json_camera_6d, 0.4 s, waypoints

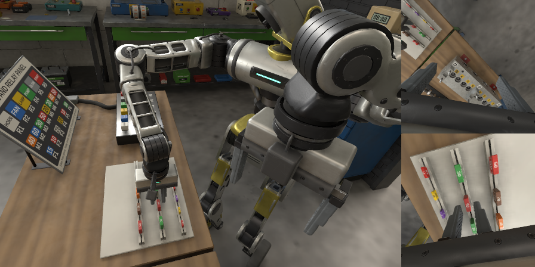R -130 199 685, -8 78 62, -96 10 -26, 22. L 102 93 326, -8 78 62, 75 45 -48, 110. Base. Camera 634, 8 -78 -62
{"right": {"position": [-0.130, 0.199, 0.685], "rotation": [0.264, 0.615, -0.743, -0.961, 0.104, -0.256], "gripper": 0.022}, "left": {"position": [0.102, 0.093, 0.326], "rotation": [0.654, -0.429, 0.623, 0.752, 0.454, -0.478], "gripper": 0.110}, "base": [0.000, 0.000, 0.000]}

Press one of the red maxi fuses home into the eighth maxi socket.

{"right": {"position": [-0.130, 0.211, 0.695], "rotation": [0.265, 0.614, -0.743, -0.961, 0.105, -0.255], "gripper": 0.022}, "left": {"position": [0.102, 0.093, 0.326], "rotation": [0.654, -0.429, 0.623, 0.752, 0.454, -0.478], "gripper": 0.110}, "base": [0.000, 0.000, 0.000]}
